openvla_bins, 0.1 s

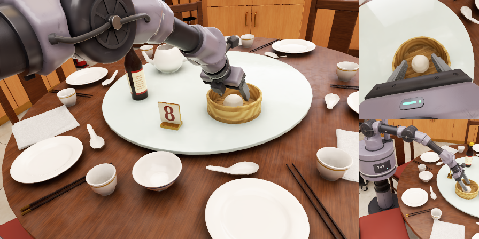R 169 -81 805, 43 32 84, 83 24 -51, 76. Camera 487, -11 -82 -56

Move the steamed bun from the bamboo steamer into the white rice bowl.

128 132 131 128 128 128 177
